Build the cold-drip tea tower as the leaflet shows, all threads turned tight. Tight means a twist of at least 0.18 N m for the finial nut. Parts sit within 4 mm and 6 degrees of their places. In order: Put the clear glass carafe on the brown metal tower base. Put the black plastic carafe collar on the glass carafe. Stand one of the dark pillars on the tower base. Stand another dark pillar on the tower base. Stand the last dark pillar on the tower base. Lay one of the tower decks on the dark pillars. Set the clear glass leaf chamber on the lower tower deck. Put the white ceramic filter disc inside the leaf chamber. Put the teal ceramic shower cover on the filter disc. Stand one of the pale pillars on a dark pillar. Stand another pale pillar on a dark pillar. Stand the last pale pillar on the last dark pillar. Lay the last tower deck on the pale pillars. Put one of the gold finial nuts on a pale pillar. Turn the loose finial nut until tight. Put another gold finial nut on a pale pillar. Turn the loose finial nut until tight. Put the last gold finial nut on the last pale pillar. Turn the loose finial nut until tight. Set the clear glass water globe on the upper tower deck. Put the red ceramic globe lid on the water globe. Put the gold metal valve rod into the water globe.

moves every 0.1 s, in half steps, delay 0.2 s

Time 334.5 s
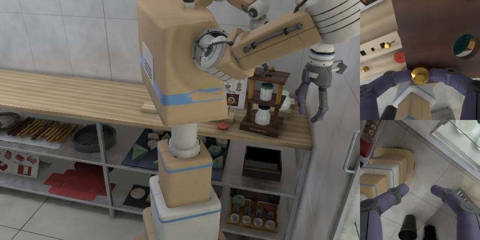C529 R583602445500600500530500404033t500475646i500524647e562523395 L581636604500600500571500429021t500519630i500483630e536541623

L499496502500622500500
L497498501500620500500
L498498499498612499500
L498498499498574499500
L498496499500528500500
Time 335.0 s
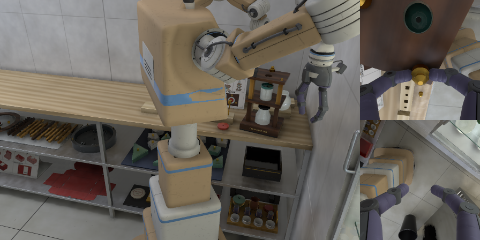C529 R583602445500600500530500404033t500475646i500524647e562523395 L581636604500600500470500405020t500519630i500483630e536539622

hold
L497498501
Lt500496498i500507497
Lt500499499i500502499
L497496501501492498500t500501500i500499500
L496496503501450498500t500503500i500497500
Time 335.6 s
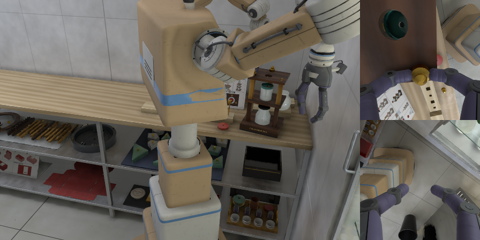C529 R583602445500600500530500404033t500475646i500524647e562523395 L581636604500600500450500414021t500520630i500483630e536539622

L496498503500406500500t500504500i500496500
L496498500500384500500
L496498500500376500500t500501500
L496498500498376499500i500498500
L496498500498376499500i500499500
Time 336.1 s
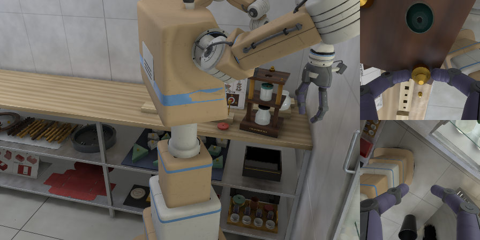C529 R583602445500600500530500404033t500475646i500524647e562523395 L581636604500600501514500401029t500524630i500478630e535543624

L496496500500376500500
L496498498500376500500e506510496
L496498498500378500500e505498494
L496498498500376500500
L497496496500376500500e505500496
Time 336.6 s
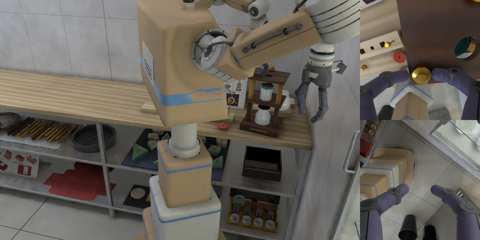C529 R583602445500600500530500404033t500475646i500524647e562523395 L581636604500600500595500469030t500524630i500477630e535546626

L496498498500378500500
L498496499500378500500e503494495
L498498499500376500500
L498496499500374500500e506496492
L498498499498374499500
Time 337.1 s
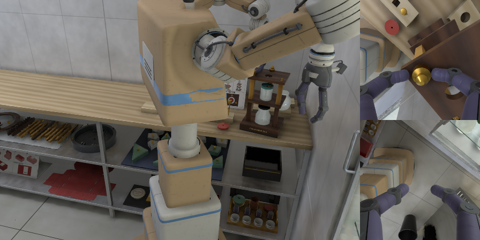C529 R583602445500600500530500404033t500475646i500524647e562523395 L581635604500600500571500571030t500524630i500477630e535546625

L498498499498376499500e505502496
L497498501500376500500e505500494
L497496501500376500500e506496492
L500496500500374500500e505498494
L499498502498376499500
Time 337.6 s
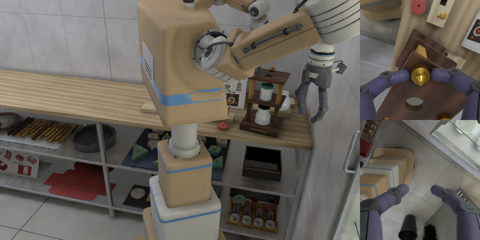C529 R583602445500600500530500404033t500475646i500524647e562523395 L581635604500600500467500594030t500524630i500477630e536546625

L499498502498378499500e501500498
L496498503500378500500
L497496501500378500500e502494496
L497498501500376500500
L497496501500386500500
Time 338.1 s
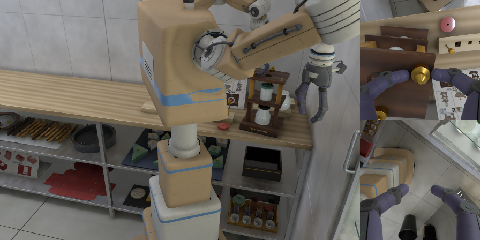C529 R583602445500600500530500404033t500475646i500524647e562523395 L581635604500600500401500512030t500524630i500477630e536546625

L497498501500426500500
L497498501
L496498500500496500500
hold
hold
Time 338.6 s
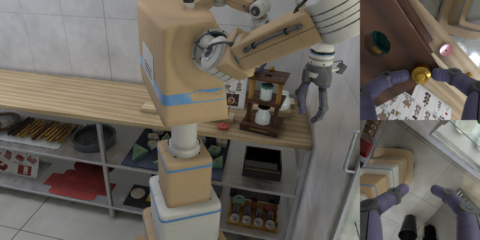C529 R583602445500600500530500404033t500475646i500524647e562523395 L581635604500600500414500448030t500524630i500477630e536548626

Lt500495500i500505500
L497498501500502500500
Lt500495500i500505500
L498498499501504498500t500502500i500502500
L498498499501514498500t500500499i500503499
L497498501500530500500t500497498i500506497e503492495
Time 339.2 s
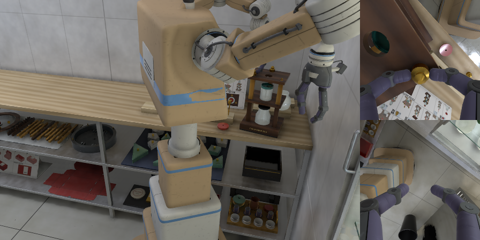C529 R583602445500600500530500404033t500475646i500524647e562523395 L581635604500600500414500449023t500520631i500481631e536548626

L497498501500564500500t500494497i500508496
L496498498500598500500
L496498498500616500500t500493497i500509496e506484488
L498498499500622500500
L498496499500624500500t500494498
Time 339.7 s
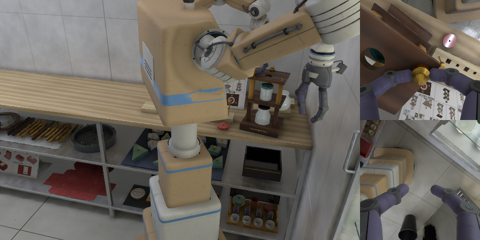C529 R583602445500600500530500404033t500475646i500524647e562523395 L581636604500600500400500500021t500520629i500483630e536545625

L496496498500622500500e504482488
L496498498500620500500e504492493
L496498498500622500500
L496498500500620500500e503504499
L496496500500622500500
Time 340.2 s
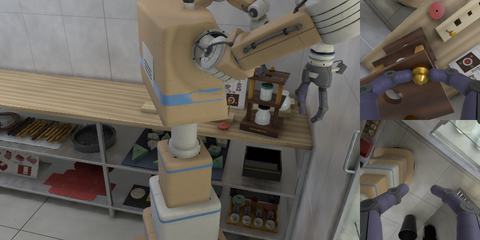C529 R583602445500600500530500404033t500475646i500524647e562523395 L581636604500600500455500589021t500520630i500483630e536541623

L496498500500620500500e504504497
L496498500501620498500
L497498501501618498500e503504499
L497496501500622500500
L496498503500620500500e504504497
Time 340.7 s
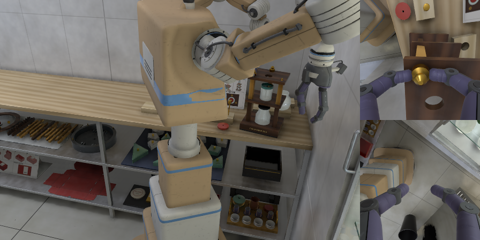C529 R583602445500600500530500404033t500475646i500524647e562523395 L581636604500600500559500581021t500520630i500483630e535541624

L497498501500622500500
L496498503501620498500e503506499
L497498501501622498500
L496498503500620500500e503506499
L497496501500622500500
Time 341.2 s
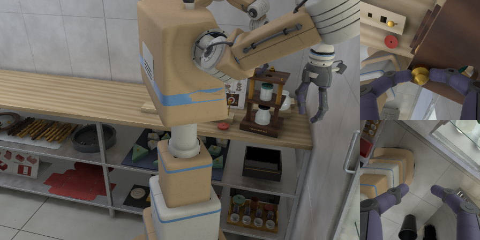C529 R583602445500600500530500404033t500475646i500524647e562523395 L581636604500600500599500486021t500519630i500483630e535541624

L497498501500622500500e503504499
L498498499501622498500
L497498501501620498500e503504499
L499498502500622500500
L497498501500622500500
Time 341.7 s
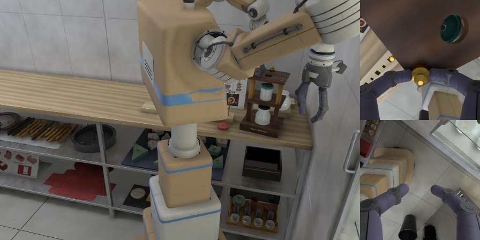C529 R583602445500600500530500404033t500475646i500524647e562523395 L581636604500600500534500406021t500520630i500483630e535541624

L498496499500614500500
L498498499500572500500
hold
hold
hold
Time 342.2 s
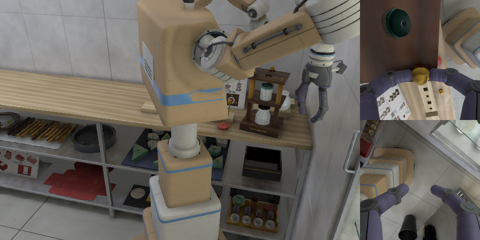C529 R583602445500600500530500404033t500475646i500524647e562523395 L581636604500600500450500414020t500520630i500483630e536539622

L497496501t500497499i500504499
L497496501500492500500t500499500i500501500
L497498501500454500500t500502500i500498500
L496498500500412500500t500504500i500496500
L496498500500390500500
L495498502500384500500
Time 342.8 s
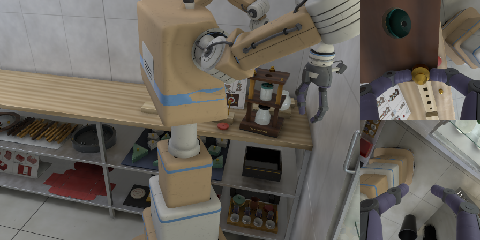C529 R583602445500600500530500404033t500475646i500524647e562523395 L581636604500600500469500405024t500521630i500481631e536540623

L496498500500384500500i500498500
L496498500500382500500
L496496500500382500500
L496498498500384500500e505512498
L498498499500384500500e505500496
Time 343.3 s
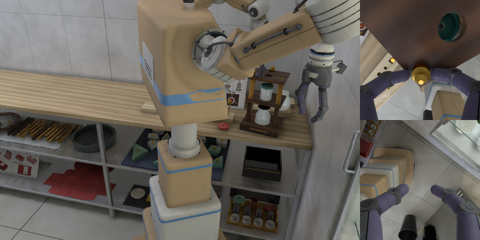C529 R583602445500600500530500404033t500475646i500524647e562523395 L581636604500600500567500426030t500524630i500478631e535546626

L496498498500384500500
L496496498500382500500e505500494
L496498498500384500500
L498496499500384500500e505498494
L498498499500386500500e505498494
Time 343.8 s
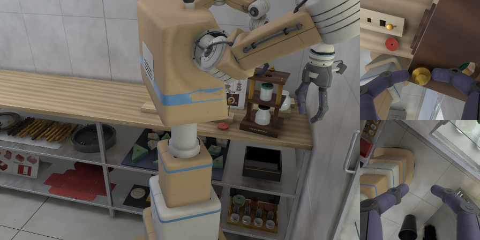C529 R583602445500600500530500404033t500475646i500524647e562523395 L581636604500600500598500521030t500524630i500477631e535546626

L498496499500382500500
L498498499500384500500e505500494
L498498499500384500500
L498496499500384500500e505498494
L497498501500384500500
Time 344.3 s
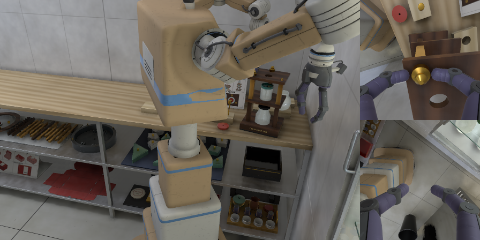C529 R583602445500600500530500404033t500475646i500524647e562523395 L581636604500600500532500595030t500524630i500477631e536546625

L497498501500386500500e501498498
L497498501500382500500e502496496
L499496502501384498500
L499496502500384500500e505500496
L497498501498386499500
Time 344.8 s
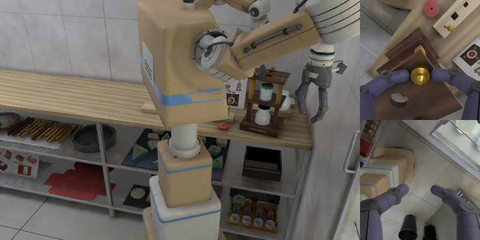C529 R583602445500600500530500404033t500475646i500524647e562523395 L581635604500600500433500575030t500524630i500477631e536546625

L497496501500384500500e502496496
L496498503500392500500
L497496501500430500500
L496498500500472500500
hold
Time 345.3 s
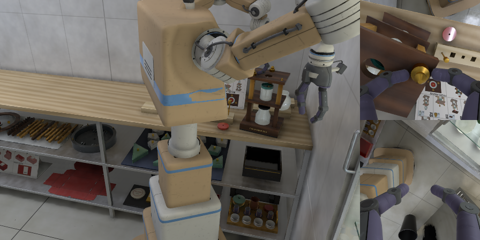C529 R583602445500600500530500404033t500475646i500524647e562523395 L581635604500600500401500486030t500524630i500477631e536547625

L498498499501500498500
hold
hold
Lt500494500i500505500
L497498501497502501500
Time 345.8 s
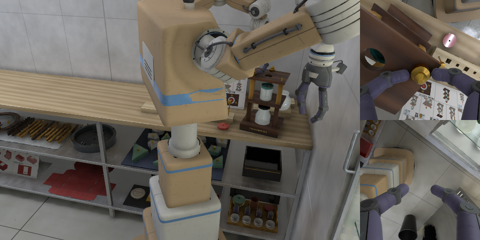C529 R583602445500600500530500404033t500475646i500524647e562523395 L581635604500600501402500481030t500524630i500477631e536547625

L498498499497504501500i500505500
L498498499500506500500t500501500i500502500
L498498499500512500500t500500498i500503498
L497498501500526500500t500497497i500507496e504490493
L497498501500560500500t500494497i500509496
